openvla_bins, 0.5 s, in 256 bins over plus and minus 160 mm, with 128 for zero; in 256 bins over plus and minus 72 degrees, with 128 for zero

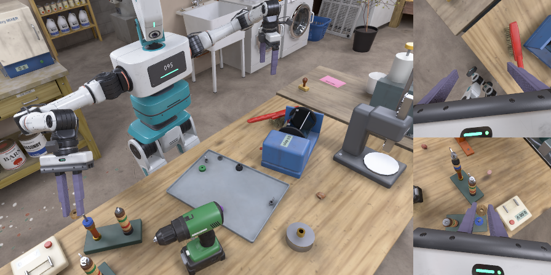R -377 209 783, 9 99 8, -100 8 3, 28. L 290 -342 1316, 9 77 64, 20 61 -76, 128. Base. Camera 832, -9 -77 -64

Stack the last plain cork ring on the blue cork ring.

128 123 139 128 128 128 47 128 128 128 128 128 128 255 128 128 128
